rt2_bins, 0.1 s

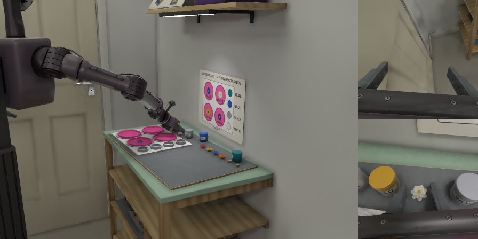R 714 -358 833, 74 -21 -64, -27 -96 0, 42. L 304 497 918, 78 -23 -58, -53 -73 -42, 110. Base. Camera -790 -1325 1389, 81 52 -27, 54 -84 0

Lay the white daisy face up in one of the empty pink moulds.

0 129 128 126 128 128 128 157 128 128 128 128 128 128 0 128 128 128
